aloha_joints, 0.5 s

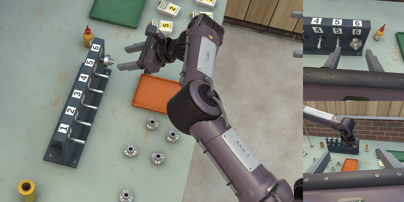R joints -2 44 32 144 -57 7 -105, 433 -150 1130, 63 77 -7, 77 -63 10, 110. L joints 107 9 -121 67 -77 -27 7, 710 187 949, 62 51 -59, 63 -78 -1, 56. Torso joints 641. Camera 20 668 2064, 40 -35 -85, -57 -82 7
[1.864, 0.154, -2.105, 1.165, -1.342, -0.479, 0.121, 0.51, -0.031, 0.776, 0.561, 2.511, -0.995, 0.113, -1.827, 1.00, 0.641]

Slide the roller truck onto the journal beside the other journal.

[1.791, 0.088, -2.139, 0.989, -1.289, -0.448, 0.077, 0.51, -0.031, 0.776, 0.562, 2.511, -0.995, 0.115, -1.827, 1.00, 0.641]
